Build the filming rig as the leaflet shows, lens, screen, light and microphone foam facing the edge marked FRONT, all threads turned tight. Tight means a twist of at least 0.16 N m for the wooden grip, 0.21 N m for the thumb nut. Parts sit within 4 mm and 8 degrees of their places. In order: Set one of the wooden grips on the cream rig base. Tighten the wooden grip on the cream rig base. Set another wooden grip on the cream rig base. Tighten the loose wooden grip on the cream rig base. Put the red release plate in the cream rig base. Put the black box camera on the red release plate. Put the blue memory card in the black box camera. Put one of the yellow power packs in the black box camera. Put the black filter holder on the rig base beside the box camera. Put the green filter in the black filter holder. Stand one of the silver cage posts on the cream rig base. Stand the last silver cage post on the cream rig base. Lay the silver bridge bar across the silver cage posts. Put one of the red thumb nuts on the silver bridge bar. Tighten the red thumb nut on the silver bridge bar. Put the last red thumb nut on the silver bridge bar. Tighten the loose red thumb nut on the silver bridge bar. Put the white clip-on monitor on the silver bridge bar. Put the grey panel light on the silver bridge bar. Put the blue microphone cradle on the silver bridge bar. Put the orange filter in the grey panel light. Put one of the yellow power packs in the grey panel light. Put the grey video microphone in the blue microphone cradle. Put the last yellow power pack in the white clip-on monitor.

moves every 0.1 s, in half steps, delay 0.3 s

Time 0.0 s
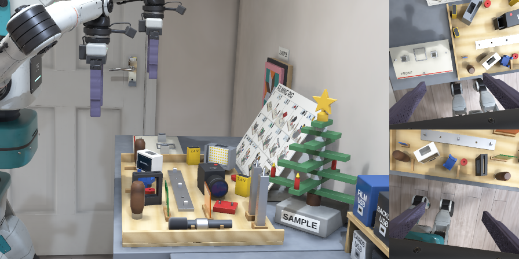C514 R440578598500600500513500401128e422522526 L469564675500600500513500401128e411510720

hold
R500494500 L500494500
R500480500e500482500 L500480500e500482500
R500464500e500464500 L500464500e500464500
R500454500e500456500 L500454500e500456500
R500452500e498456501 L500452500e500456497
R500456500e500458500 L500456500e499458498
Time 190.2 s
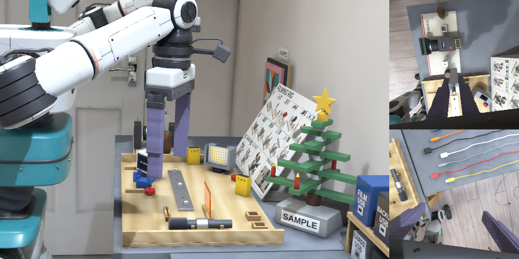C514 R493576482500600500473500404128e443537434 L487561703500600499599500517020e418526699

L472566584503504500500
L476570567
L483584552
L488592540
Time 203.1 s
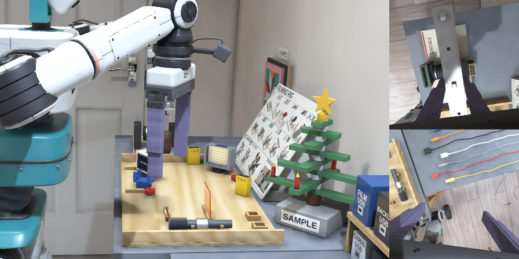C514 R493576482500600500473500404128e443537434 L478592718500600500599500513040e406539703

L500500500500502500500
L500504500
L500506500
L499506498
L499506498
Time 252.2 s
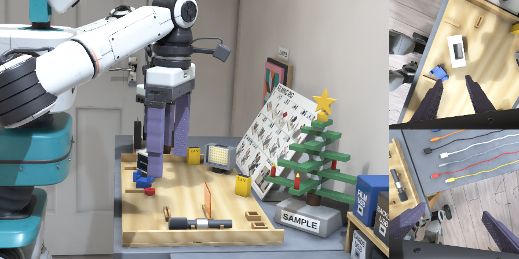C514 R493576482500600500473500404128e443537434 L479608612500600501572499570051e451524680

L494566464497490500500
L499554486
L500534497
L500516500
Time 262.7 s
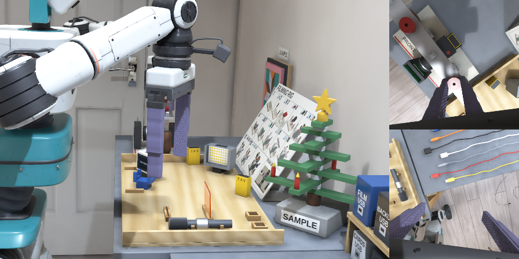C514 R493576482500600500473500404128e443537434 L481596700500600500589500454027e406537703

L500502500500570500510
L500502500501540502500
hold
L501500502500502500500
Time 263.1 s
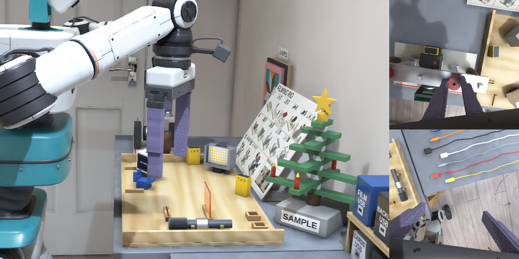C514 R493576482500600500473500404128e443537434 L481596700500600500530500405027e406537703

L500500500499498498500
L500500500500484500500
L500498500500464500500
L502498499500432500500
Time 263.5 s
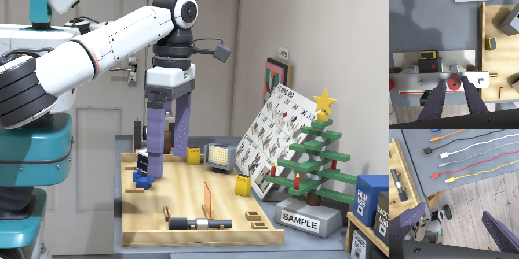C514 R493576482500600500473500404128e443537434 L481596700500600500524500403037e406537703

L500500500500406500500e502492499
L500500500500394500500
L500500500500390500500
L500502500500390500500
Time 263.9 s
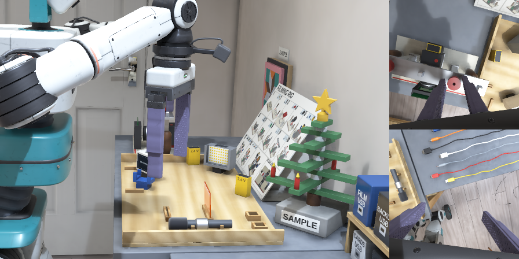C514 R493576482500600500473500404128e443537434 L481596700500600500559500419037e406537703

L500500500500390500500
L500500500500390500500
L500500500500390500500e497496500
L500500500500390500500
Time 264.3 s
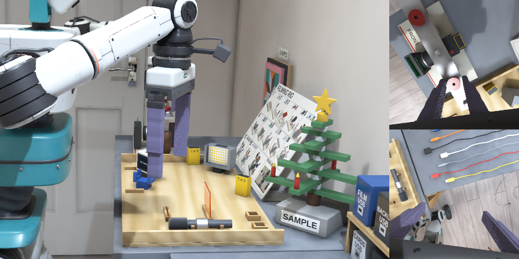C514 R493576482500600500473500404128e443537434 L481596699500600500600500499037e406536703

L500500500502390499500
L500500500502390499500
L500500500500390500500e497498500
L500500500500392500500
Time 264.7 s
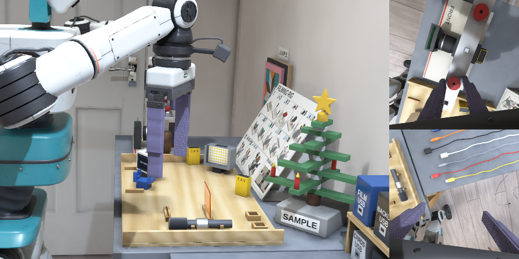C514 R493576482500600500473500404128e443537434 L481596700500600500567500574037e406536703

L500500500500392500500
L500500500500390500500e497496500
L500500500500390500500
L500500500502390499500
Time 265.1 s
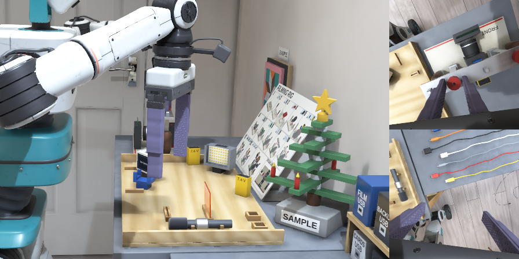C514 R493576482500600500473500404128e443537434 L481596699499600500491500600037e406536703

L500500500500390500500
L500500500500390500500e497498500
L500500500500390500500
L500500500500390500500
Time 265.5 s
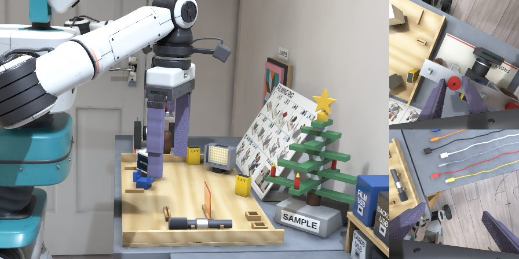C514 R493576482500600500473500404128e443537434 L481596699500600500427500568037e406536703

L500500500500390500500e502492499
L500500500500392500500
L500498500500394500500
L498502501500400500500
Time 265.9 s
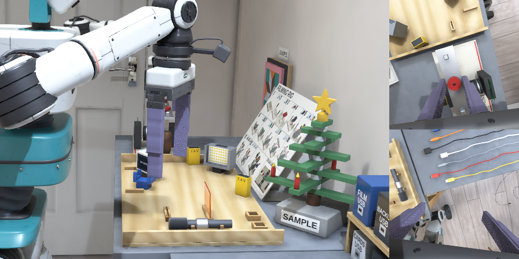C514 R493576482500600500473500404128e443537434 L481596700500600500402500480037e406535703

L500502500500414500480
L502500499500448500500
L500498500500480500500
hold
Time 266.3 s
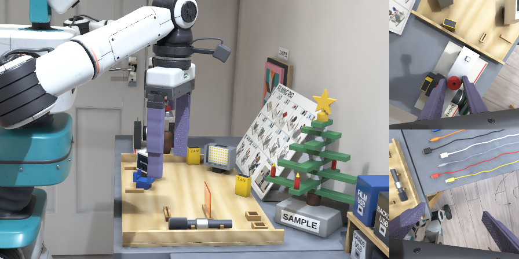C514 R493576482500600500473500404128e443537434 L481596700500600500441500419037e406535703

L500500500
hold
hold
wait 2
L500500500500544500500
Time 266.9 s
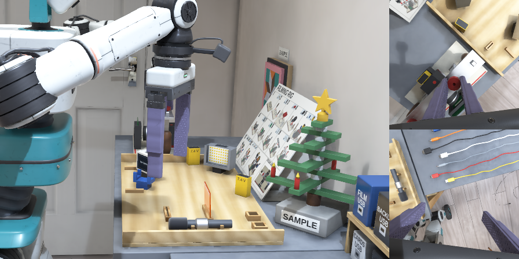C514 R493576482500600500473500404128e443537434 L481596700500600500448500414027e406535703

L500500500500590500500
L500500500500606500500e502494499
L500500500500606500500
L500500500500606500500
L500500500500606500500
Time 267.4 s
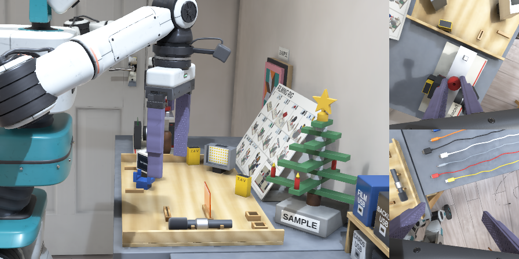C514 R493576482500600500473500404128e443537434 L481596700500600500412500453027e406535703

L500500500500606500500
L500500500500606500500
L500500500500606500500e497496500
L500500500500606500500
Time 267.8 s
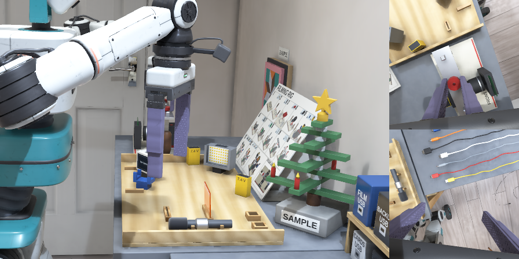C514 R493576482500600500473500404128e443537434 L481596700500600500405500531027e406536703

L500500500500606500500
L500500500500606500500
L500500500500606500500
L500500500500606500500e500500500
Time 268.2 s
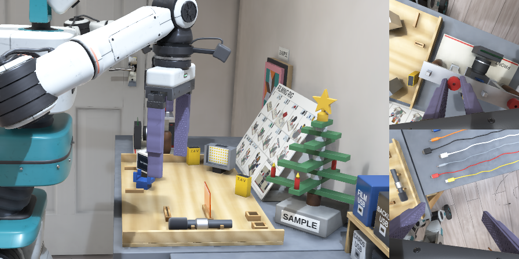C514 R493576482500600500473500404128e443537434 L481596700500600500457500590027e406536703

L500500500500608500500
L500500500500608500500
L500500500500606500500
L500500500500606500500e497496500
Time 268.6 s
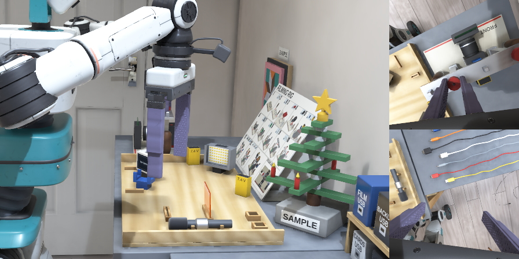C514 R493576482500600500473500404128e443537434 L481596700500600500536500593027e406536703

L502500499500606500500
L502500499500606500500
L500500500500606500500
L500500500500606500500
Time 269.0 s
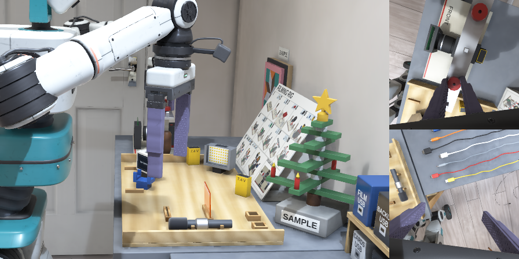C514 R493576482500600500473500404128e443537434 L481596700500600500592500539027e406536703

L500500500500606500500e504496499
L500500500500606500500
L500500500500606500500
L500500500500604500500
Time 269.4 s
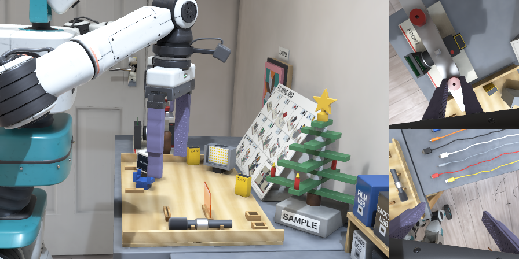C514 R493576482500600500473500404128e443537434 L481596700500600500592500460027e406536703

L500500500500588500500
L500500500500568500510
L500500500500538500500
L500500500500512500500
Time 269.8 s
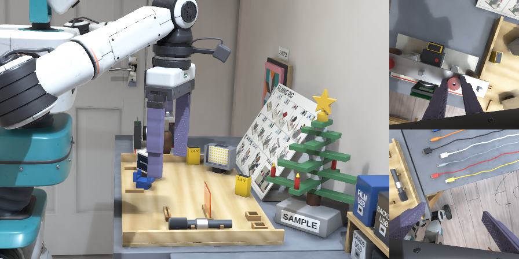C514 R493576482500600500473500404128e443537434 L481596700500600500540500408027e406537703

L500500500500502500500
hold
hold
L500500500500496500500
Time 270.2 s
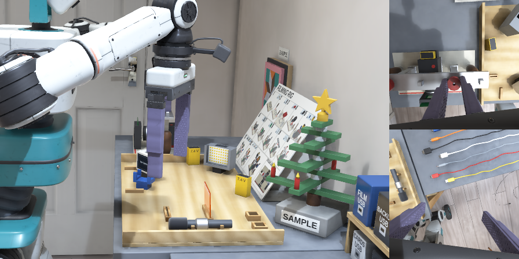C514 R493576482500600500473500404128e443537434 L481596700500600500524500403037e406537703

L502500499500484500500
L502498499500466500500e502490499
L500498500500434500500
L500498500500406500500
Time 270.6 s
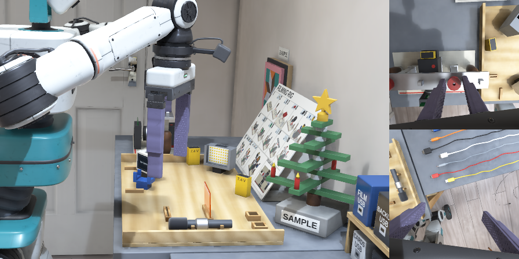C514 R493576482500600500473500404128e443537434 L481596700500600500529500404037e406537703

L498502501500392500500
L500500500500390500500
L500500500500390500500
L500500500500390500500e502494499
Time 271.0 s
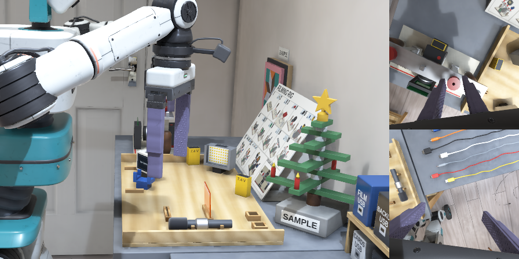C514 R493576482500600500473500404128e443537434 L481596700500600500580500440037e406536703

L500500500500390500500
L500498500499390498500
L500500500499392498500
L500502500500392500500e497496500
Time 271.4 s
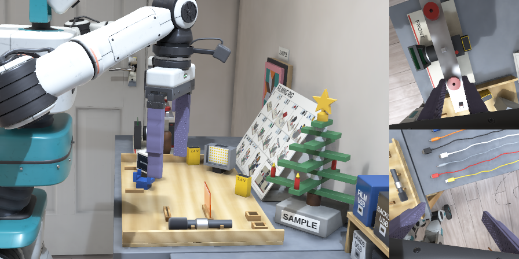C514 R493576482500600500473500404128e443537434 L481596700500600501598500520037e406536703

L500500500500390500500
L500498500500390500500
L500502500500390500500
L500502500500390500500
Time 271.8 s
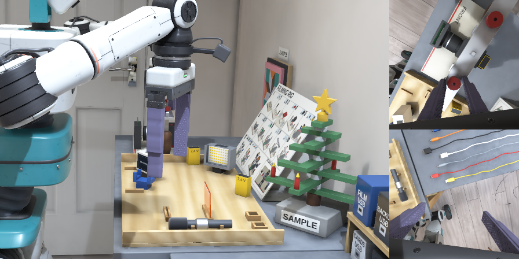C514 R493576482500600500473500404128e443537434 L481596700500600500551500586037e406536703

L500500500500390500500e497496500
L500500500500390500500
L500498500500390500500
L500500500500390500500
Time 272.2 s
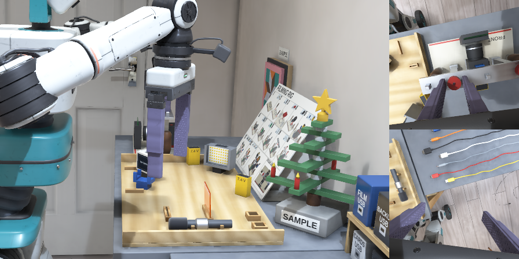C514 R493576482500600500473500404128e443537434 L481596700500600500470500596037e406536703

L500500500500390500500e499492498
L500500500500392500500
L500498500500392500500
L500502500501390502500
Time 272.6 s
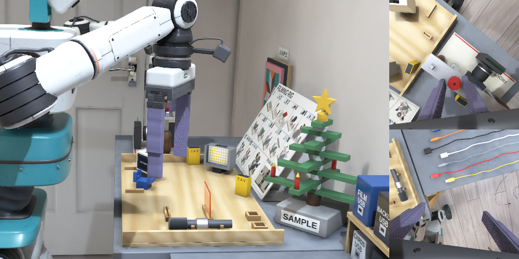C514 R493576482500600500473500404128e443537434 L481596700500600500409500542037e406535703

L500500500500390500500
L500500500500392500500
L500500500500400500500e502492499
L500500500500416500480
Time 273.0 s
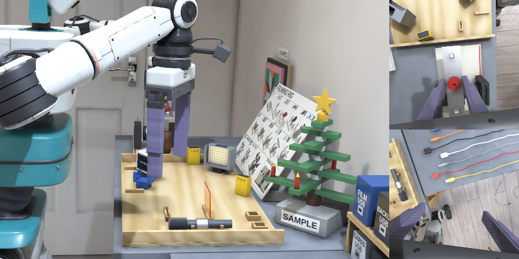C514 R493576482500600500473500404128e443537434 L481596700500600500408500461037e406535703

L500500500500448500500
L500500500500480500500
L500500500500496500500
hold
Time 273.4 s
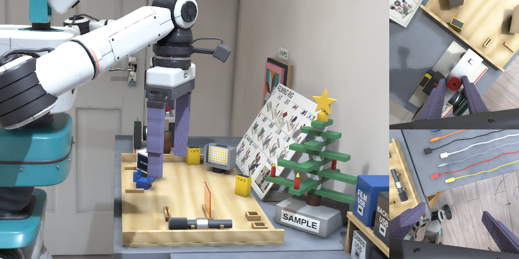C514 R493576482500600500473500404128e443537434 L481596700500600500446500416037e406535703

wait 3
L500500500500544500500
L500500500500590500500
L500500500500606500500
L500500500500606500500
